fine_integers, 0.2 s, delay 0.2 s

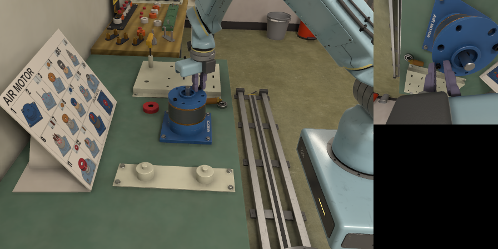R 456 -227 110, 0 -2 -100, 83 56 -1, 14. Base. Camera 463 624 574, 3 -81 -58, -100 -5 2
45626,-22701,10993,14628,27710,-288,1430,0,0,0

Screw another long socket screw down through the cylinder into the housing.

45929,-23067,11096,3633,31194,-31,1430,0,5,1
